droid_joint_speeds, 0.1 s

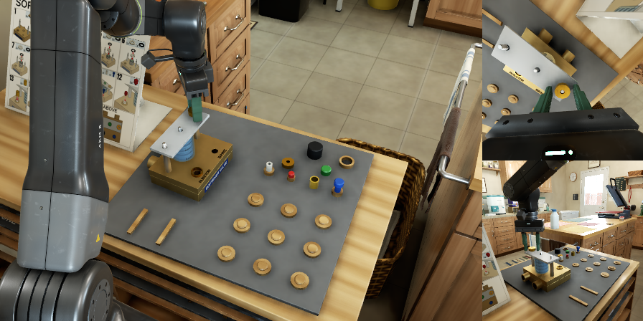R joints -19 46 74 0 59 66, 613 121 970, 0 0 -100, 73 68 0, 41. Torso joints 508. Base. Camera -120 -365 1677, 63 32 -71, 44 -90 -1

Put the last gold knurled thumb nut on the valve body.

[0.01, -0.03, 0.00, 0.00, 0.03, -0.01, 0.63, 0.001, 0.000, 0.000, 0.00]
